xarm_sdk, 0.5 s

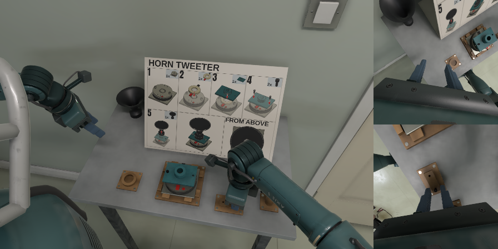R 407 -241 32, 0 -1 -100, 100 5 0, 24. L 400 179 173, 31 -20 -93, -54 -84 0, 47. Base. Camera 72 -273 709, 60 30 -74, 40 -91 -5
right.set_servo_cartesian([407.1, -241.4, 32.5, 179.9, 0.4, 92.6])
right.set_gripper_position(185)
left.set_servo_cartesian([400.1, 179.4, 173.1, -179.9, -21.8, -32.9])
left.set_gripper_position(366)
base.move(0.0, 0.0, 0.0)

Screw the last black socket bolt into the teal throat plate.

right.set_servo_cartesian([407.1, -241.5, 35.3, 179.9, 0.5, 92.6])
right.set_gripper_position(0)
base.move(0.0, -0.1, 0.0)
